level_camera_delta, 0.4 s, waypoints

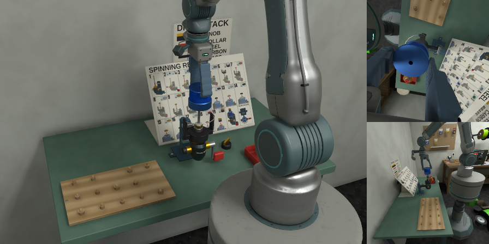R 49 526 1085, 0 100 0, -36 0 93, 71. Base. Camera 836, 1 52 85, 100 -2 0

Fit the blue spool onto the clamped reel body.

R500507501500500500489 B500500500
